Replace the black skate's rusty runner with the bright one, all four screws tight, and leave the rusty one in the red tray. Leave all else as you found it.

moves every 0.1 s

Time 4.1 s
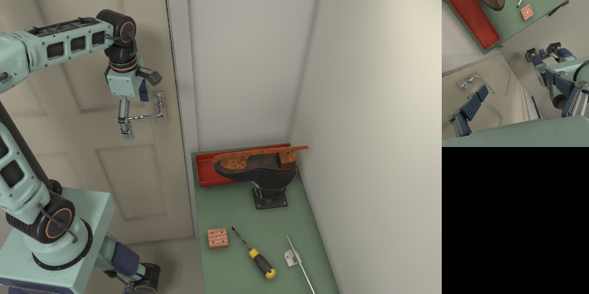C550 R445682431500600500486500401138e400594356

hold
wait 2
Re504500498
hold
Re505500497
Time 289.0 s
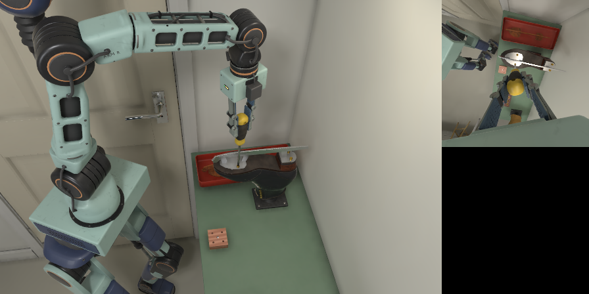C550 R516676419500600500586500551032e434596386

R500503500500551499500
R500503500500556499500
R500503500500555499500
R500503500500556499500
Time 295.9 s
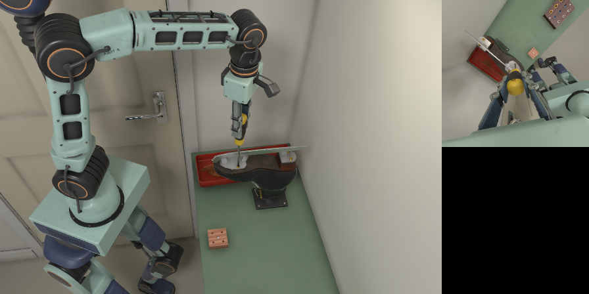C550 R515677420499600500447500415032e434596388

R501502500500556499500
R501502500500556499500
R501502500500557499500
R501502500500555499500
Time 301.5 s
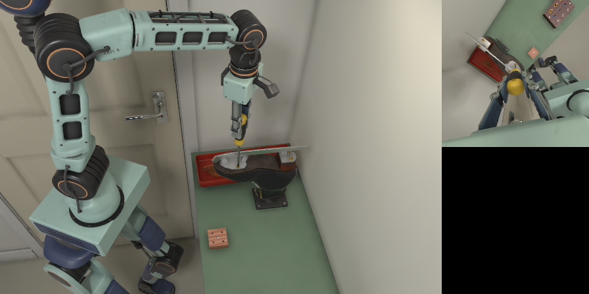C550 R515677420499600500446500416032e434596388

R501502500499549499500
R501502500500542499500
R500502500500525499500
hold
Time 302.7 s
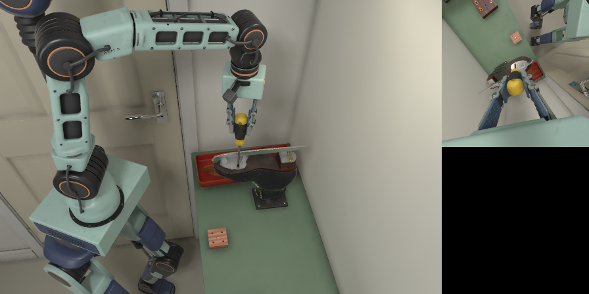C550 R516677420499600500402499518032e434596388

R500502500500502499500
hold
hold
R501502500500518500500
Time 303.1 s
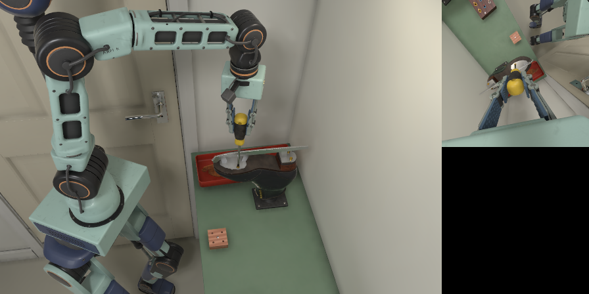C550 R516677420500600500402500519032e433596389

R501502500500535499500
R501502499500541499500
R501502499500538499500
R501502500500524499500
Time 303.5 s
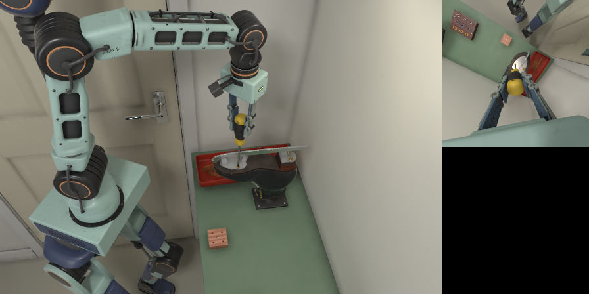C550 R516677420500600500425499567032e433596389

R500502500500509499500
hold
hold
R501499500500500500500
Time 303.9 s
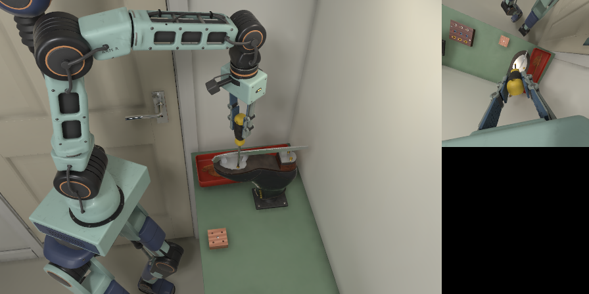C550 R516677420500600500431500572032e433596389

R501497500500496500500
R500498500500478500500
R499499500500459500500
R499500500500451500500
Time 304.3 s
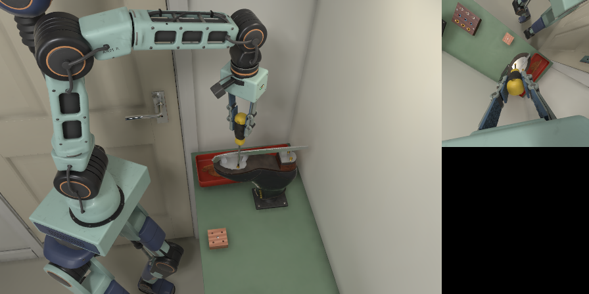C550 R516677420500600500411500546032e433596389

R500500500500447500500
R500500500500445500500
R500500500499445501500
R500500500499449501500
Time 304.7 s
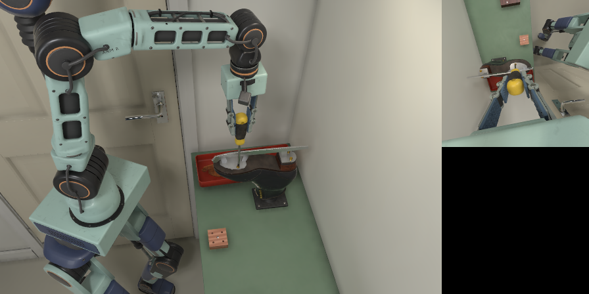C550 R516677420500600500406500466032e433596388

R499500500500454500500
R499502500500472500500
R500504500500494500500
R501504500500516500500
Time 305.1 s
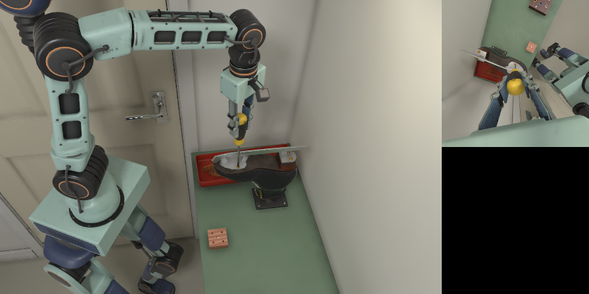C550 R515677420500600500429500430032e433596388

R501502500500534500500
R501502500500542499500
R501502500500540499500
R500502500500525499500
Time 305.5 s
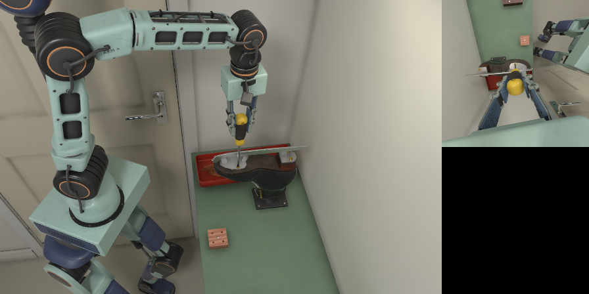C550 R516677420499600500403499477032e434596389

hold
R501502500500503500500
hold
hold
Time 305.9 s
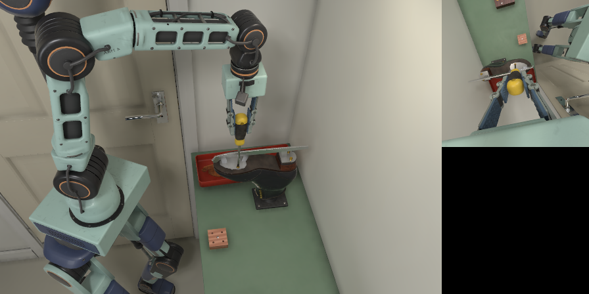C550 R516677420499600500401499484032e434596389

R500502500500513499500
R500502500500524499500
R501502500500528500500
R501502499500527500500
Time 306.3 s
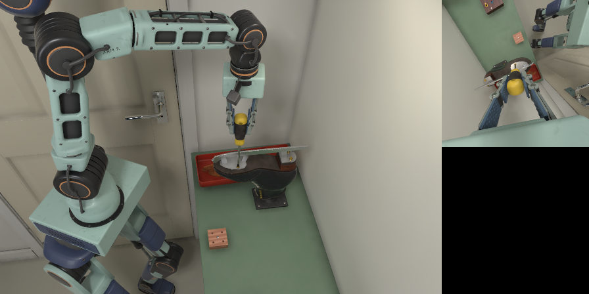C550 R516677420499600500400499510032e434596389

R500502499500519500500
hold
R500502500
hold
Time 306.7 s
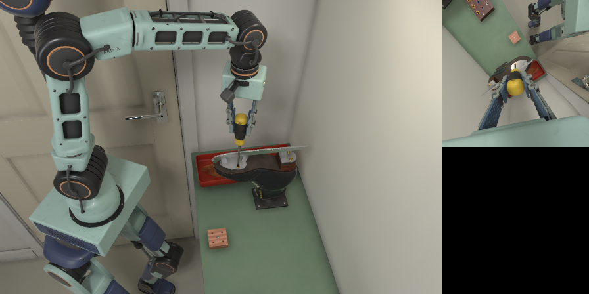C550 R516677420499600500403499523032e434596389

R500501500500503500500
R500498500500500500500
R500494500500495500500
R500492499500488500500
R500493499500481500500
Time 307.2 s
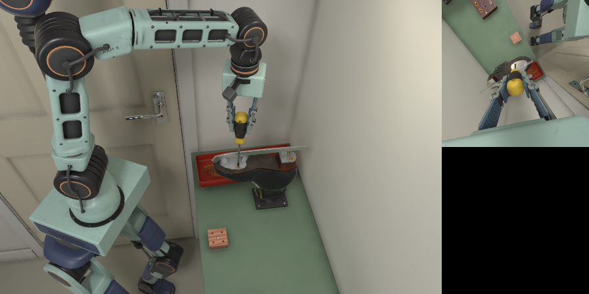C550 R516676420499600500401499514032e433596389

R500492500500471500500
R500490500500462500500
R499489499500458500500
R499489499500457501500
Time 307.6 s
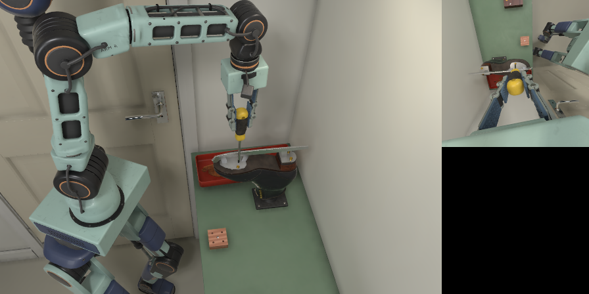C550 R516672419500600500407500462032e432595389

R500488499500456501500
R501489499500456500500
R500489499500456500500
R499489500499456500500
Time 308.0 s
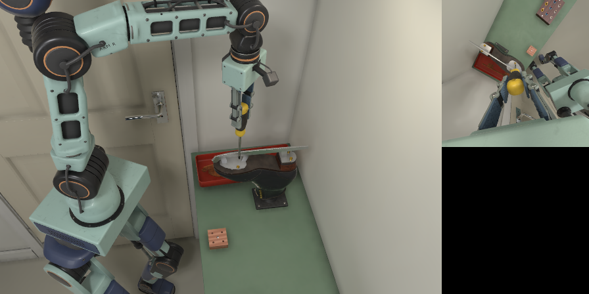C550 R516667419500600500451500413032e432595388

R500489501499456501500
R500491502500456501500
R499495504500456501500
R498497507500455500500
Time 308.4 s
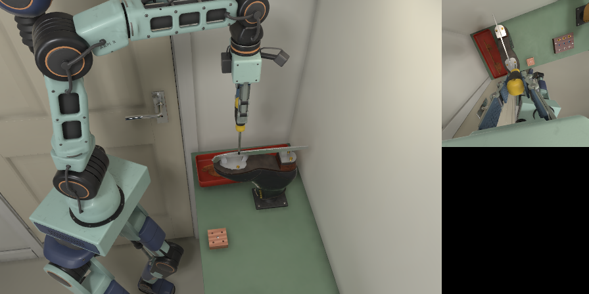C550 R515663420500600499517499401032e433595388

R499499509500457500500
R499500511500456500500
R499500511500456501500
R499500511500456501500
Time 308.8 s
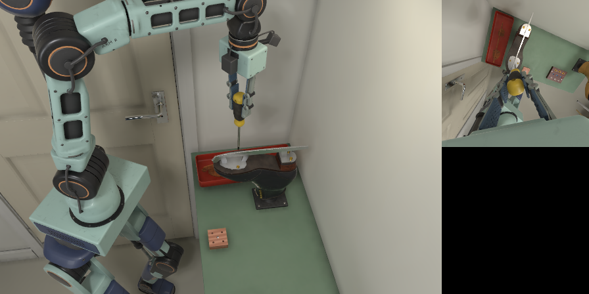C550 R515662424500600499574499433032e434596389

R499500511500456500500
R499501510500457500500
R499502510500455500500e505501496
R500503508500456500500
